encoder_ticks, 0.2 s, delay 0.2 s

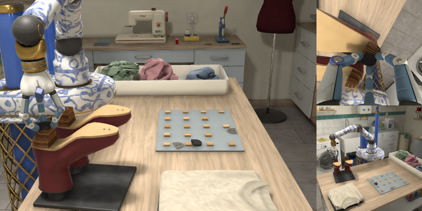R joints 66 45 -31 71 24 72 90, 123 -554 241, 2 2 -100, -99 13 -2, 35, tips 0 -25 146, 21 13 146, -22 13 146. Torso joints 592. Base. Camera 463 -1462 637, -3 93 -36, 100 3 -2
2803,2555,1693,2858,2318,2862,3068,35,0,-25,146,21,13,146,-22,13,146,592,0,0,2048

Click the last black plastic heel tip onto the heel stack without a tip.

2796,2539,1689,2851,2311,2884,3072,40,0,-28,146,23,14,146,-24,14,146,592,0,0,2048
